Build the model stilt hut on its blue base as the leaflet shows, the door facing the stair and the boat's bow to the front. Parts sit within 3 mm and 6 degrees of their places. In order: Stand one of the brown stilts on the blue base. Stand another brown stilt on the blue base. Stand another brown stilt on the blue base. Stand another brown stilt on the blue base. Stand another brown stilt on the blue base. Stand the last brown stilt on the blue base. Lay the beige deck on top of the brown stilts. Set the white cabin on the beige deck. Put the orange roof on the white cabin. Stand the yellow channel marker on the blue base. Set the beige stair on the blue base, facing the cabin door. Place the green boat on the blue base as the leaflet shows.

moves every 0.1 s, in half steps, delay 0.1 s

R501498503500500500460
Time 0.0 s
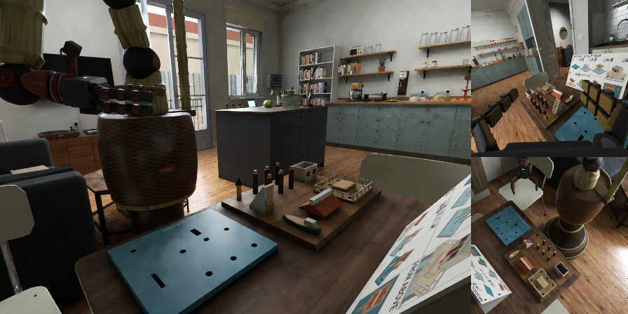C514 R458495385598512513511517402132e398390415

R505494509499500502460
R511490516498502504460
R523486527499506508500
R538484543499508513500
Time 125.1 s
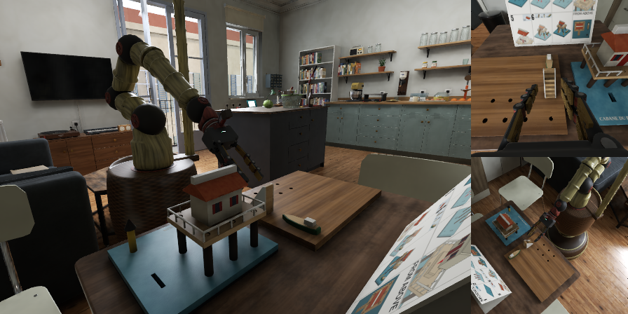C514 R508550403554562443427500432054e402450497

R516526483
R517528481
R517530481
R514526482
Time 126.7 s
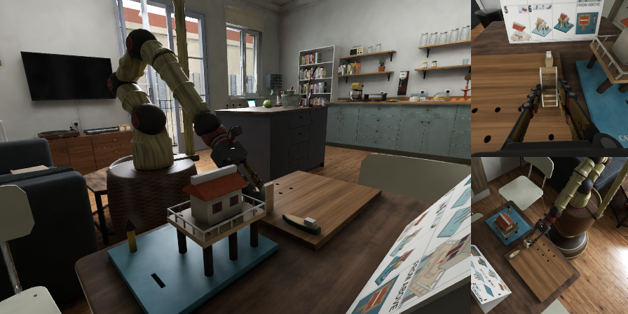C514 R515559396554561442427500432033e416449485

R493448497
R485432494
R475416492
R467404490
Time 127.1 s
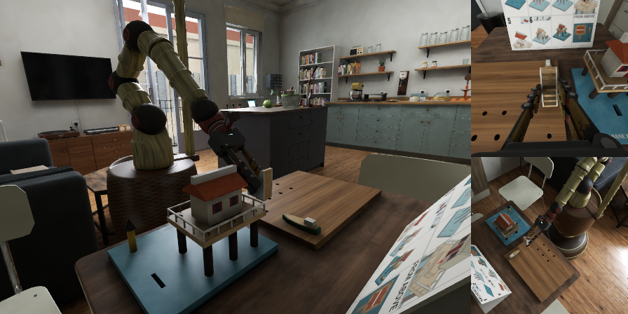C514 R513548395554561442427500432033e414441487

R461400485
R446408479502500501500
R433422473
R419446469
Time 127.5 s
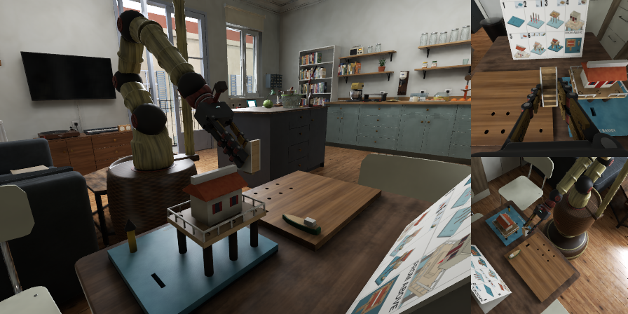C514 R504529392554562443427500431033e407431494

R413468469
R408494467
R404512465
R410540466e523544523
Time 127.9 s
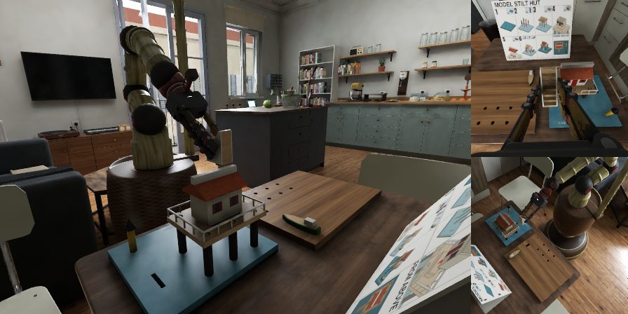C514 R486524386554562443428500431033e401440507

R421560470
R438582477e529522482
R451588483e528514466
R467586486
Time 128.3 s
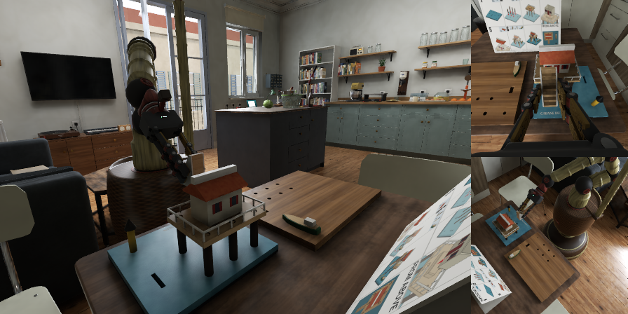C514 R472538380554562443427500431033e406449510

R480570485e517508455
R497546481
R507534479
R515526480
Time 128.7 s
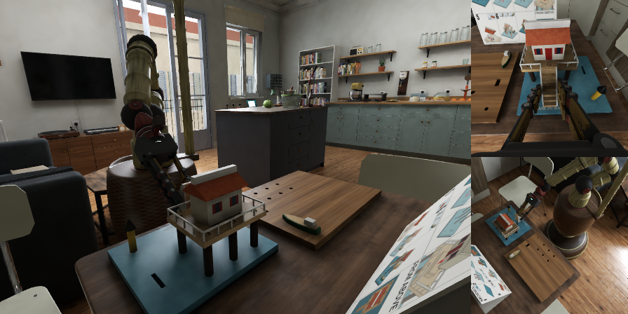C514 R469551376554562443427500432033e410450500

R516510483500498500500
R511502490
hold
hold
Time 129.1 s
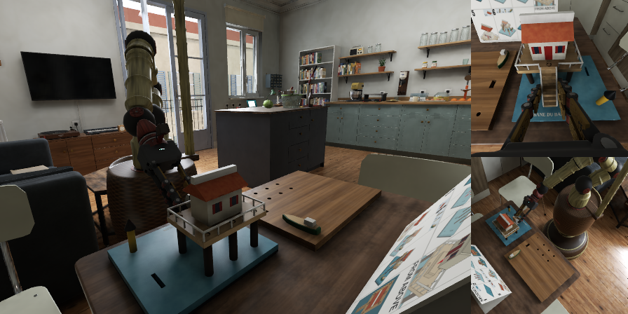C514 R472555373554562444428500431033e412448492

R497496501
hold
hold
hold
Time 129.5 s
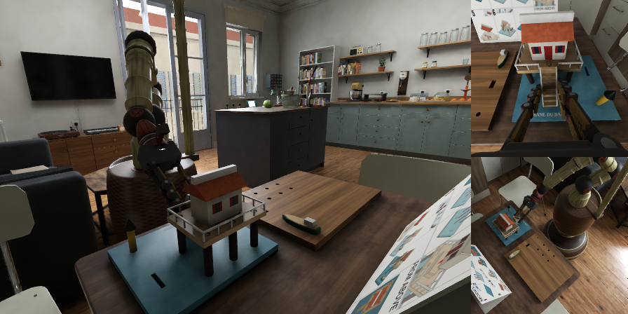C514 R472555373554562443428500431033e412448492

hold
hold
hold
R499496502
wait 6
R502496496
R506496492500502500500
R507500490
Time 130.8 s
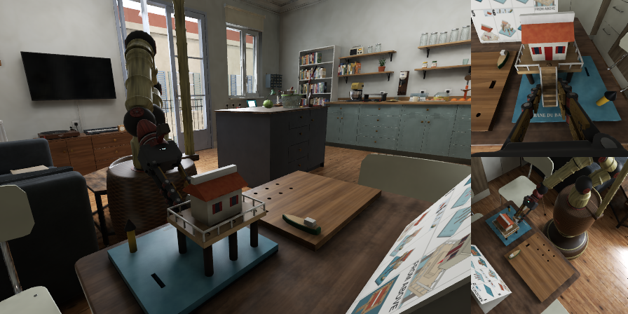C514 R473554372554562443428500431033e412448492

R505504493
R502510496
R498512499
R497512501
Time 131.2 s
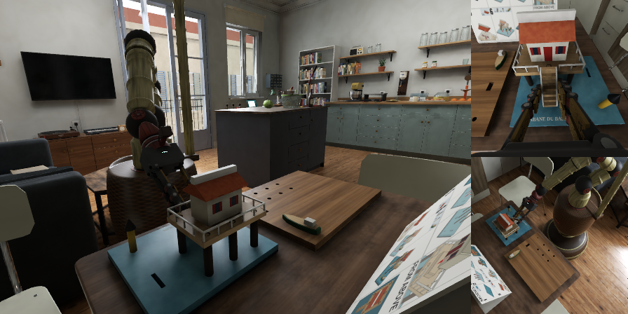C514 R474556371554562443427500431033e413448489

R497510501
R500506500
R497508501
R497508501
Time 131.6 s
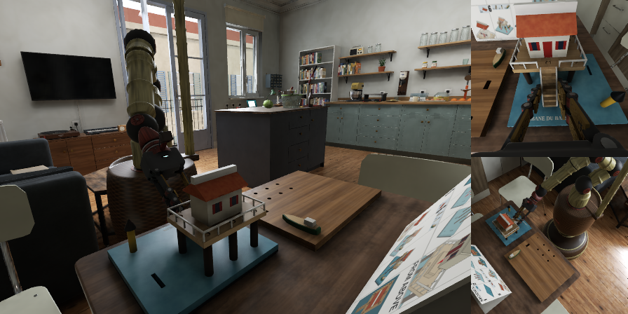C514 R474559371554562443427500432033e414448487

R497508501
hold
hold
R499500502502500501518
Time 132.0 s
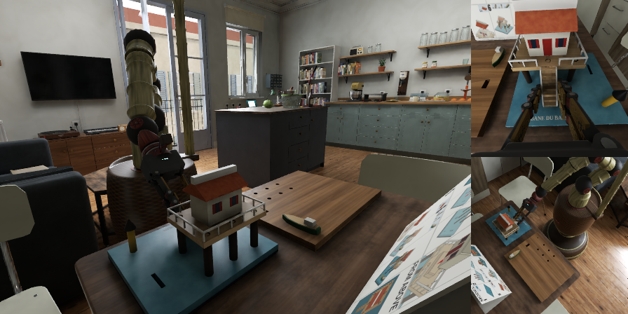C514 R474560371554562443427500431033e414449486

hold
hold
hold
hold
hold
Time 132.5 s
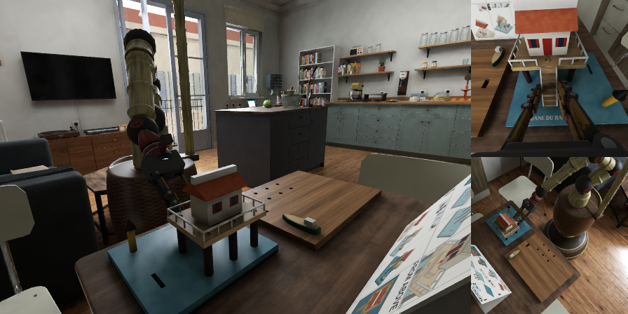C514 R474560371554562443427500432036e414448485

hold
R497496501
hold
hold
R492486508
